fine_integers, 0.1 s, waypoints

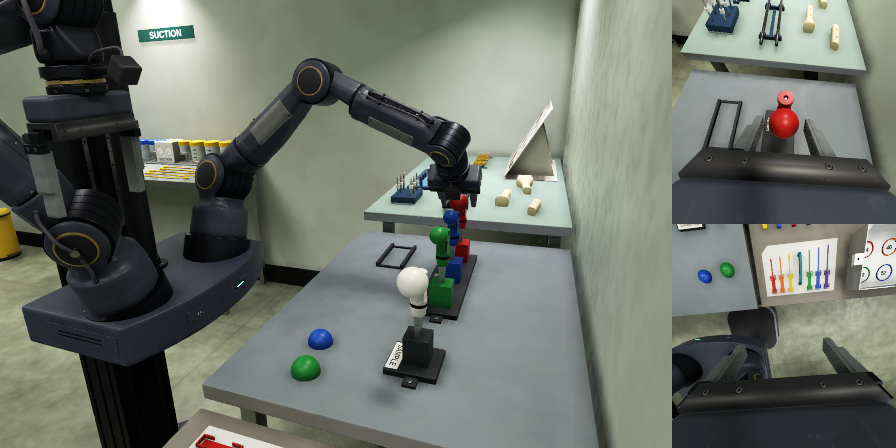R 271 -330 1159, 0 0 -100, 0 -100 0, 110. L 607 369 984, 1 70 -71, 100 0 1, 58. Base. Camera 768 -735 1294, -38 87 -31, 92 39 -4
27078,-33005,115919,31414,4,-32,11000,60654,36887,98427,-17640,-17689,-7323,5805,0,0,0

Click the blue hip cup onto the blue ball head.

27077,-32982,115909,31411,4,-18,11000,60654,36845,98353,-17645,-17679,-7352,5805,-4,-11,-5
